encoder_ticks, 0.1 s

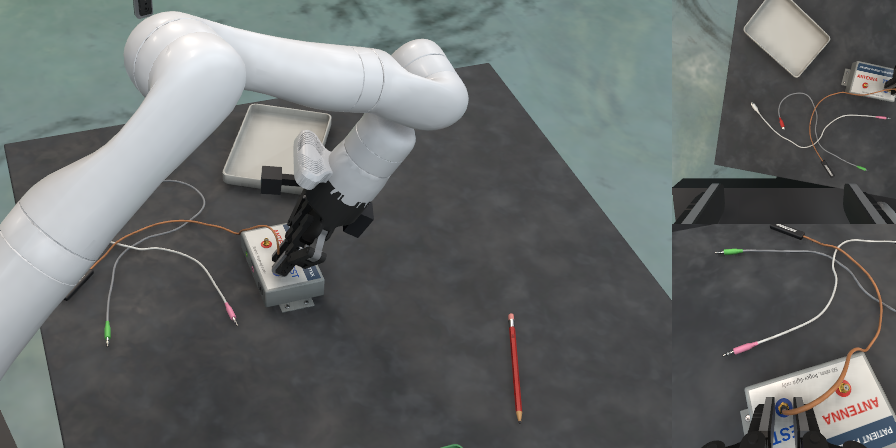R joints 6 50 6 61 -19 95 -26, 541 -224 911, -44 24 -87, 47 88 1, 15. L joints 32 27 -9 46 4 106 141, 458 39 1180, 0 0 -100, 0 -100 0, 85. Camera 37 -1129 1903, 40 63 -67, 86 -51 4
2112,2620,2120,2745,1830,3133,1754,15,2413,2359,1950,2577,2095,3258,3658,85

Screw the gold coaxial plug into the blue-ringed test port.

2140,2655,2102,2674,1893,3191,1837,7,2413,2359,1950,2576,2095,3258,3658,85
